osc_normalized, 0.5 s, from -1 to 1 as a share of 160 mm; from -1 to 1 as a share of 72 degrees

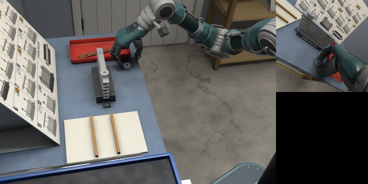R 326 -515 36, 0 -1 -100, 92 -39 1, 37, tips 15 21 124, 23 73 126, 7 73 126, -10 40 66, -22 39 59. Camera 825 211 782, -42 -56 -72, -82 57 5

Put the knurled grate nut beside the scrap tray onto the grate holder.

[0.004, -0.001, -0.102, 0.000, 0.000, 0.000, 0.24, 0.000, 0.000, 0.000, 0.000, 0.000, 0.000, 0.000, 0.000, 0.000, 0.000, 0.000, 0.000, 0.000, 0.000, 0.000]
